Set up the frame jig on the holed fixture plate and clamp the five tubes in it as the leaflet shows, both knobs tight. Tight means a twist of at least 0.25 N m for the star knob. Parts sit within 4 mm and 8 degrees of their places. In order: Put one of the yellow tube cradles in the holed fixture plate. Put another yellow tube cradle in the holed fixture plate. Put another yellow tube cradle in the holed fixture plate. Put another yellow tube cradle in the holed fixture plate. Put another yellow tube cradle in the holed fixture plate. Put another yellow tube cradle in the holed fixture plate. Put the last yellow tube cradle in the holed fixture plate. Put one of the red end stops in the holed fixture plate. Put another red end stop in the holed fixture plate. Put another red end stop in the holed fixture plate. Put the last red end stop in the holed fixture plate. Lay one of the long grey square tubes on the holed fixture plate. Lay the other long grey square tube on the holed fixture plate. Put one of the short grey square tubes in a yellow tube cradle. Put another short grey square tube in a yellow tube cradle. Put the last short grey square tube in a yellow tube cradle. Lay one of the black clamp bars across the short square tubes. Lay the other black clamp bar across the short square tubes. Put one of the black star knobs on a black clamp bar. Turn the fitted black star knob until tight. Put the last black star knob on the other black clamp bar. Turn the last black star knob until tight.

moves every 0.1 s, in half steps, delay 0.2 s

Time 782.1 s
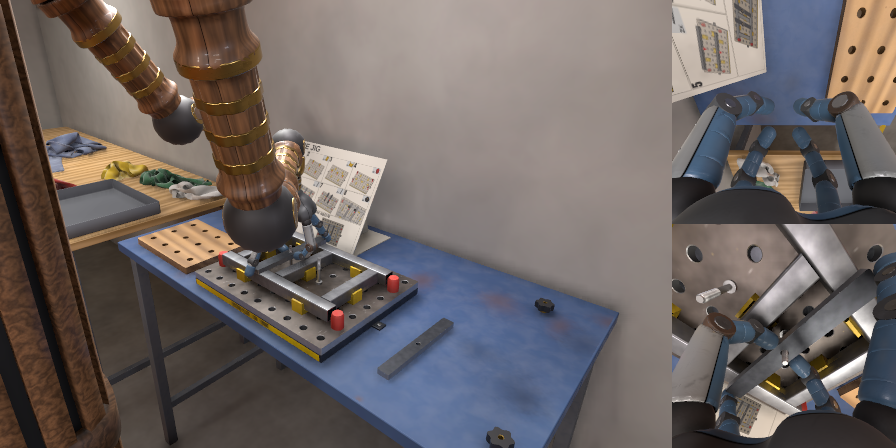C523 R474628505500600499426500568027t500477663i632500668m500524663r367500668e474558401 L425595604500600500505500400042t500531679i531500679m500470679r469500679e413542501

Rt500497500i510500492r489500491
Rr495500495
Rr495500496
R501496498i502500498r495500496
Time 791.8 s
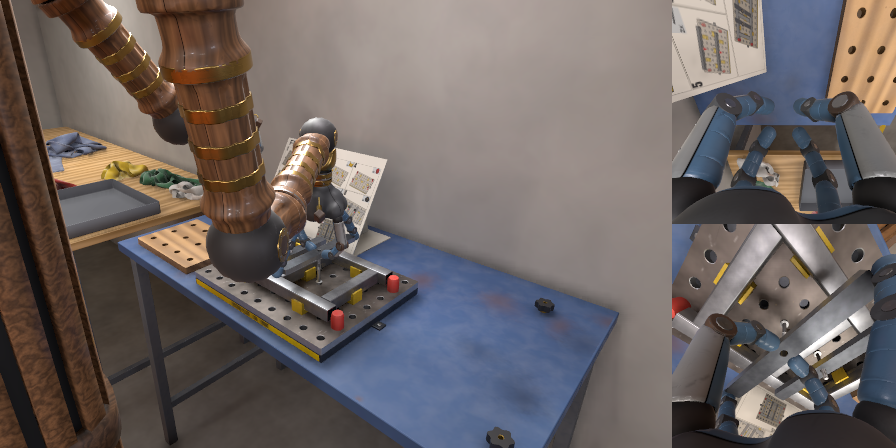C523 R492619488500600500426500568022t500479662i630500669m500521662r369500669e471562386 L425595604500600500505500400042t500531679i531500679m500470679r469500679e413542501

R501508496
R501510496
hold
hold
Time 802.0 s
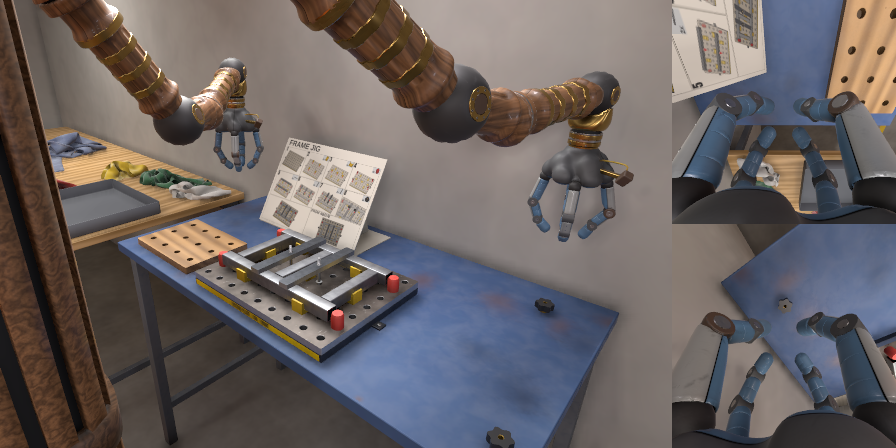C523 R627593473500600500411500546053t500464679i536500679m500537679r464500679e541519412 L425596604500600500505500400042t500531679i531500679m500470679r469500679e413542501

R498542499e506528507 L499544498e502538506
R497552497e506528509 L499552498e501538504
R497548497e506528509 L498546499e502536506
R498538499e506528507 L498538499e502536506
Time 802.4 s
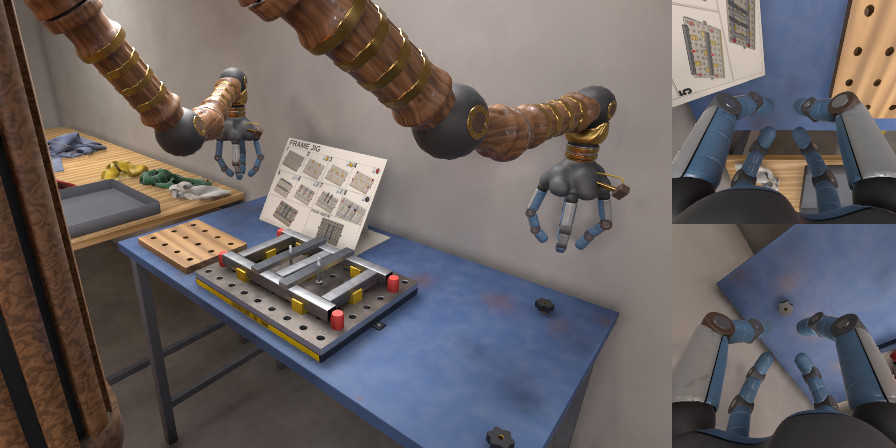C523 R627602473500600500411500546053t500464679i536500679m500537679r464500679e541528412 L425605604500600500505500400042t500531679i531500679m500470679r469500679e413552501

R496534499e506530507 L498536499e503536505
R495536497e506530507 L497538497e503536505
R497538497e506528509 L499538498e503536505
R499540498e506528509 L499540498e502536508
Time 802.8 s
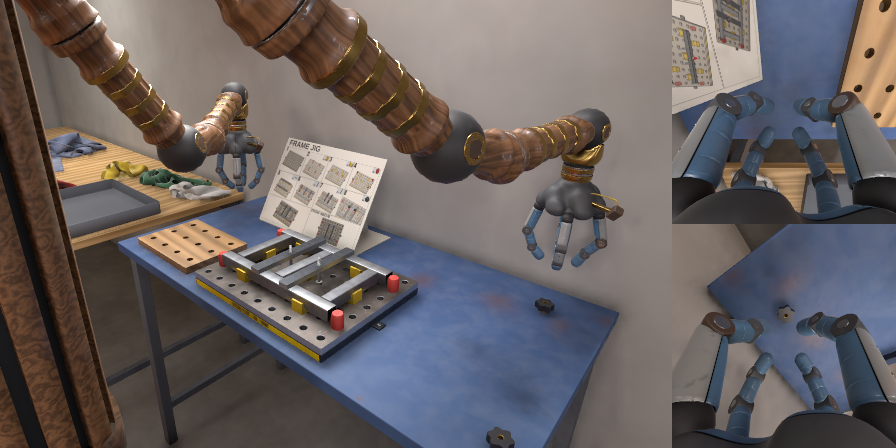C523 R627611473500600500411500546053t500464679i536500679m500537679r464500679e541535412 L425614604500600500505500400042t500531679i531500679m500470679r469500679e413559501

R498540499e506530509 L499542498e502536508
R498538499e506530507 L498540499e503536505
R497538497e506530507 L498540499e503536505
R497536497e506530507 L499538498e502536506
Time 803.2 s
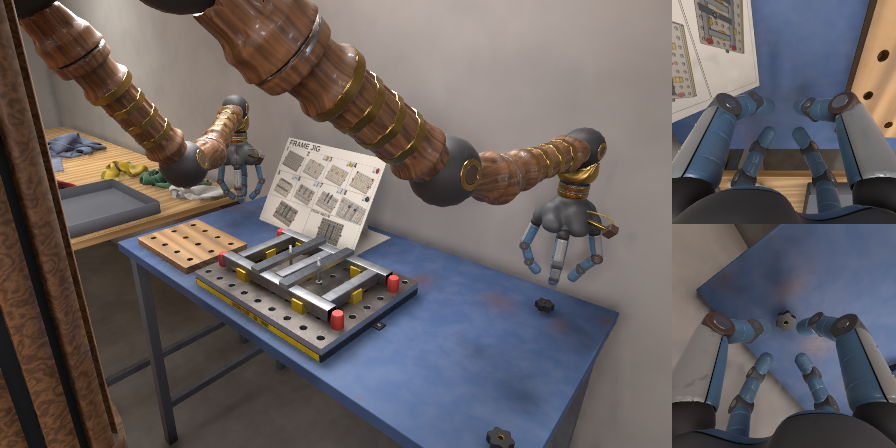C523 R627622473500600500411500546053t500464679i536500679m500537679r464500679e541547412 L425624604500600500505500400042t500531679i531500679m500470679r469500679e413571501

R496532499e506530507 L499532498e504534507
R498522499e506524507 L498522499e504530507
hold
hold
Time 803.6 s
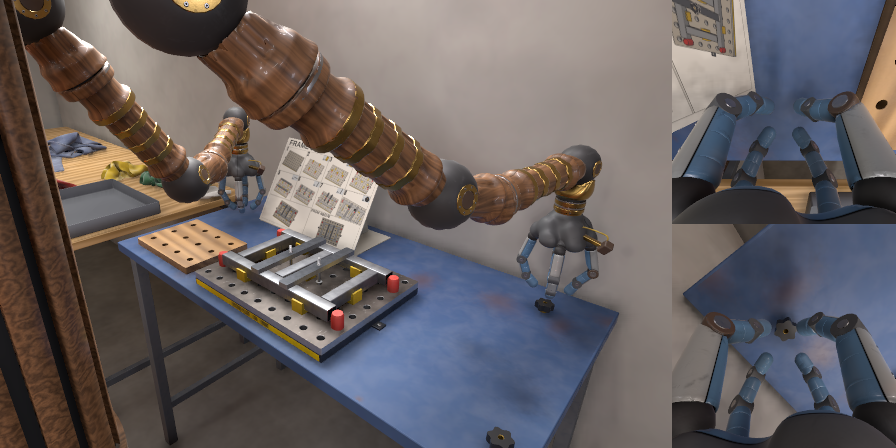C523 R626629473500600500411500546053t500464679i536500679m500537679r464500679e541554412 L425632604500600500505500400042t500531679i531500679m500470679r469500679e413578501

hold
hold
R498500499
R498500499
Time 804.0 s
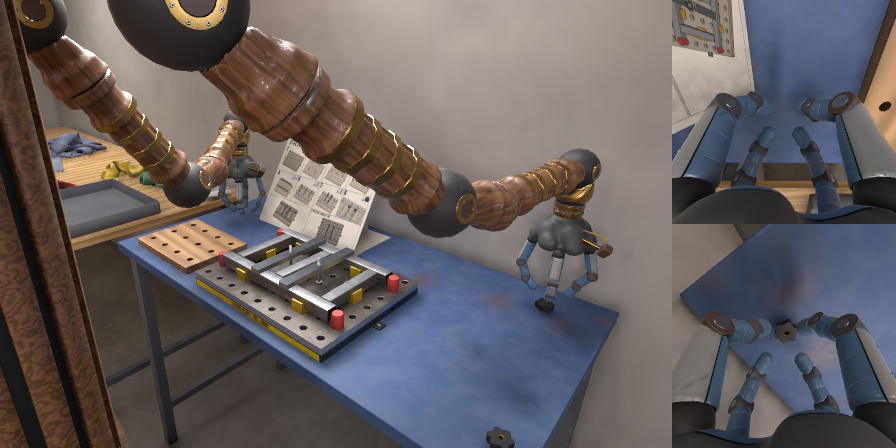C523 R627630473500600500411500546053t500464679i536500679m500537679r464500679e541556412 L425633604500600500505500400042t500531679i531500679m500470679r469500679e413580501

R496510499
R492526500
R492534500
R494536500
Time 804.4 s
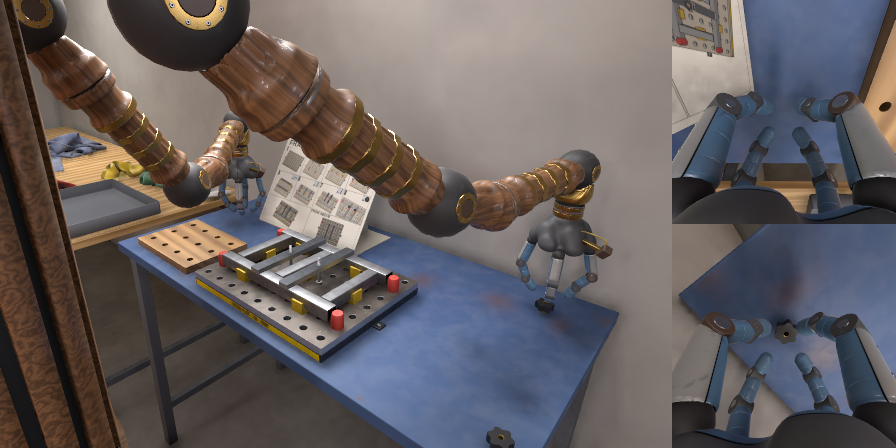C523 R626631473500600500411500546053t500464679i536500679m500537679r464500679e541556412 L425633604500600500505500400042t500531679i531500679m500470679r469500679e413580501

R496532499502500499500
R496528499
R497516497
R497504497
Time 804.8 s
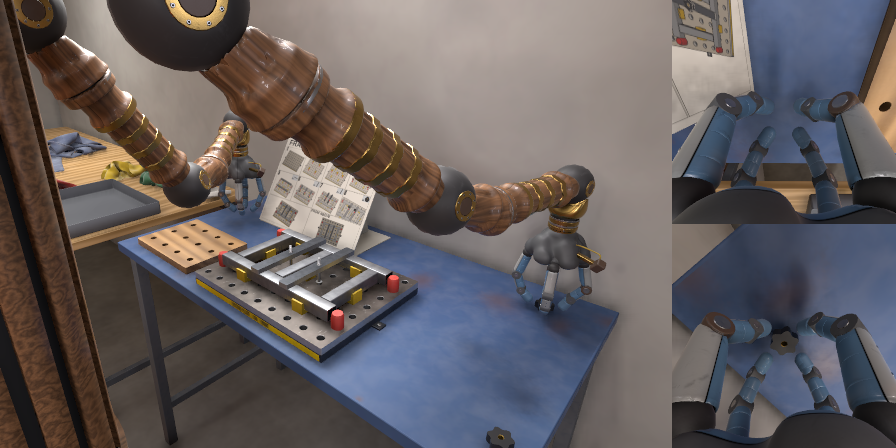C523 R626640474500600500411500546053t500464679i536500679m500537679r464500679e541556413 L425633604500600500505500400042t500531679i531500679m500470679r469500679e413580501

hold
Rt500502500i498500500m500498500r502500500
Rt500505500i495500500m500494500r506500500
Rt500505500i495500500
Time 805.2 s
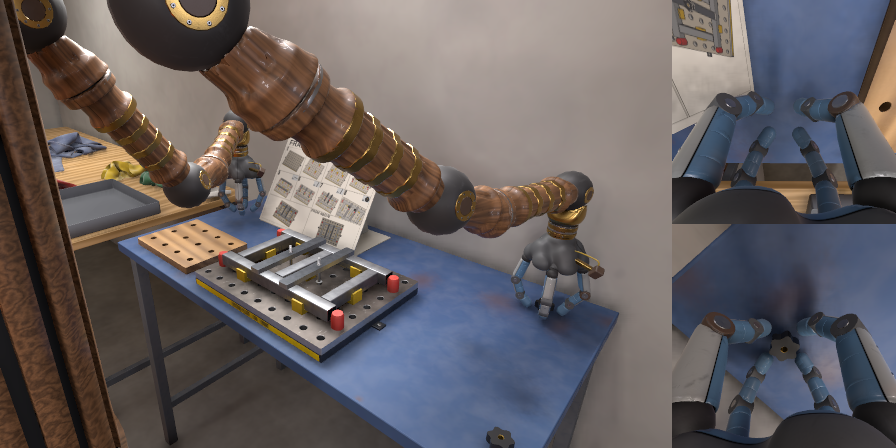C523 R626642474500600500411500546053t500464679i536500679m500537679r464500679e541556413 L425633604500600500505500400042t500531679i531500679m500470679r469500679e413580501

Rt500505500i494500500m500494500r506500500
Rt500505500i494500500m500494500r506500500
Rt500505500i494500500m500494500r506500500
Rt500505500i494500500m500494500r506500500
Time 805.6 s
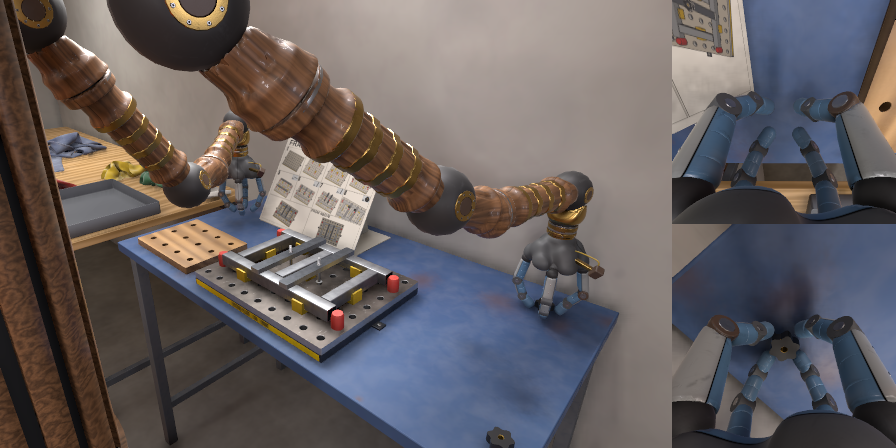C523 R626642474500600500411500546042t500469679i531500679m500531679r469500679e541556413 L425633604500600500505500400042t500531679i531500679m500470679r469500679e413580501

Rt500502499i497500498m500497498r503500498
Rt500505497i491500495m500491495r509500495
Rt500509495i486500492m500486492r514500492
R498496499t500510495i484500492m500484492r516500492
